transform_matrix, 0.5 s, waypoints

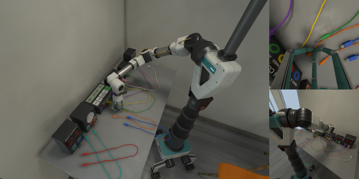R 523 -224 13, 5 -1 -100, 1 100 -1, 1, tips 0 -11 199, 4 4 199, -4 4 197. Base. Camera 576 498 1029, -18 -66 -73, -98 22 4
matrix: -0.999 0.008 0.050 0.523 0.008 1.000 -0.007 -0.224 -0.050 -0.007 -0.999 0.013; gripper: 0.001; thumb: 0.000 -0.011 0.199; index: 0.004 0.004 0.199; middle: -0.004 0.004 0.197
base: 0.000 0.000 0.000

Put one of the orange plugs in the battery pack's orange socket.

matrix: -0.988 0.145 0.055 0.499 0.144 0.989 -0.017 -0.256 -0.056 -0.009 -0.998 0.070; gripper: 0.027; thumb: 0.000 0.011 0.190; index: -0.023 -0.013 0.184; middle: 0.018 -0.010 0.186
